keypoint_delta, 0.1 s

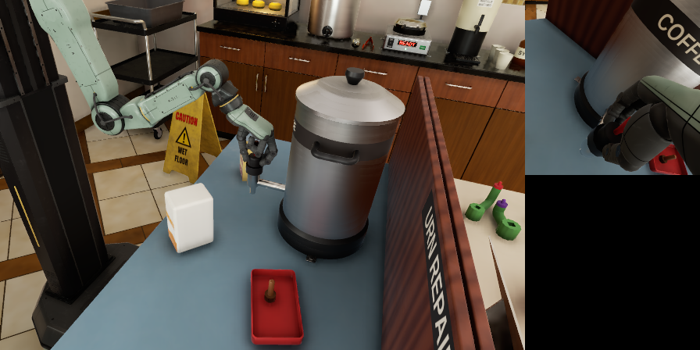R 18 535 876, 0 100 1, 97 0 -26, 28, tips 12 32 148, 31 78 149, 10 81 150, -13 52 67. Camera 726, 4 56 83, 100 -7 0

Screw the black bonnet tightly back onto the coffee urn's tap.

R500500499518500500482500495t513535487i497487496m497480492r500500500
